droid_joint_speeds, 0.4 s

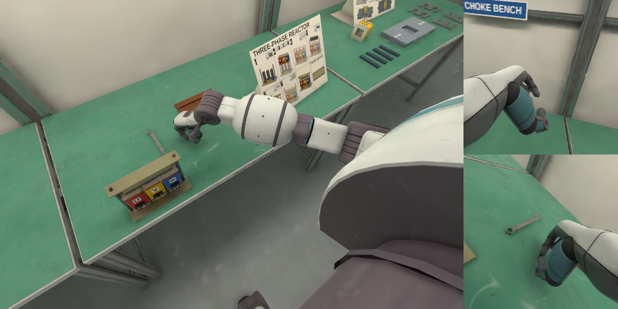R joints 38 43 -42 99 35 -54 20, 678 -225 775, 0 0 -100, 94 34 0, 0, tips 24 44 134, 27 72 136, 9 54 81. L joints 99 83 -98 103 36 -14 99, 758 480 1144, 52 -52 -67, -84 -43 -32, 18, tips 24 -31 134, 25 -86 135, 8 -54 93. Torso joints 536. Base. Camera 128 -41 1500, 45 -32 -83, -58 -82 0

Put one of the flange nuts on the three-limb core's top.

[0.12, 0.16, -0.02, 0.35, 0.23, -0.22, -0.06, 1.00, 0.000, 0.000, 0.000, 0.000, 0.000, 0.000, 0.000, 0.003, -0.003, 0.00, 0.00, 0.00, 0.00, 0.00, 0.00, 0.00, 0.84, 0.000, 0.000, 0.000, 0.000, 0.000, 0.000, 0.000, 0.000, 0.000, 0.001, 0.000, 0.000, 0.000]
